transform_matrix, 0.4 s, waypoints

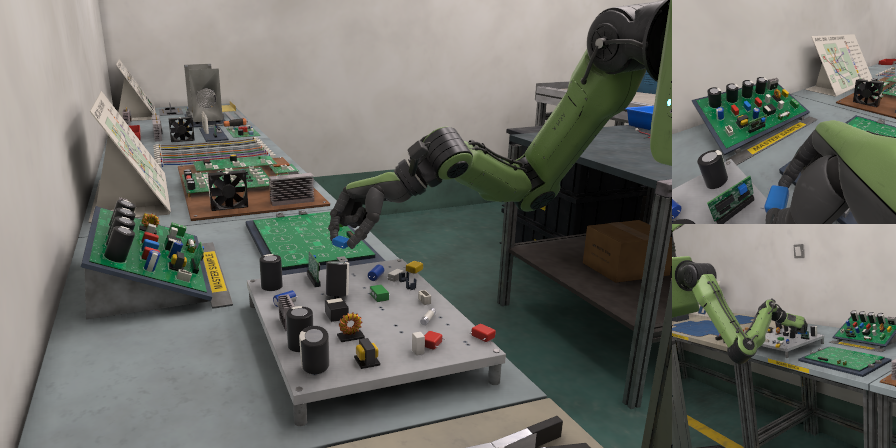R 495 -323 58, 57 21 -79, 45 -89 8, 12, tips 15 28 124, 15 65 125, 7 44 64, -10 42 57. Base. Camera 862 561 414, -35 -88 -33, -93 38 -2
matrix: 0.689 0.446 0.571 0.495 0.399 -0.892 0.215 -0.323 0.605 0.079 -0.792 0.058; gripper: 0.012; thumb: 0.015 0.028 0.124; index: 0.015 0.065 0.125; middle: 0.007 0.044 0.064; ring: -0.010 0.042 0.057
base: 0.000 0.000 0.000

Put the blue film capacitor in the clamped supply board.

matrix: 0.700 0.522 0.486 0.493 0.563 -0.823 0.072 -0.351 0.438 0.223 -0.871 0.078; gripper: 0.000; thumb: 0.016 0.036 0.122; index: 0.016 0.057 0.123; middle: 0.007 0.045 0.062; ring: -0.010 0.043 0.056
